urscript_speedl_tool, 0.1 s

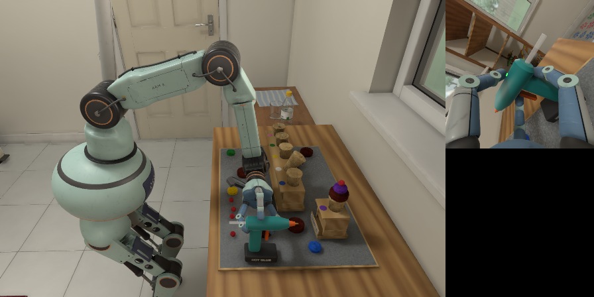R 81 606 542, -3 6 -100, -1 100 6, 54, tips 0 -33 146, 32 16 147, -32 17 146. Base. Camera 1487, -2 56 83, 100 3 0

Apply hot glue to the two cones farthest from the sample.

speedl(in_tool([0.000, 0.000, 0.000, 0.00, 0.00, 0.00]), a=5)
rq_move(150)
set_thumb([0.000, -0.025, 0.011])
set_index([0.025, 0.009, 0.001])
set_middle([-0.021, 0.018, 0.001])
set_base([0.000, 0.000, 0.00])
